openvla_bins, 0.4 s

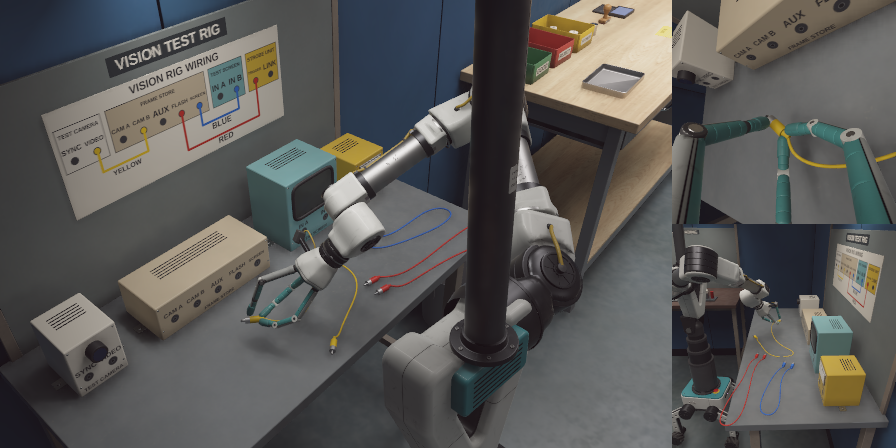R -155 194 1309, -69 63 34, 70 50 50, 16, tips 0 -27 199, 8 3 198, -8 4 198. Base. Camera 1010, -2 -80 -60

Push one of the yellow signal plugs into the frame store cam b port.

116 127 128 129 157 148 25 128 128 128 128 128 128 128 128 128 128 128 128
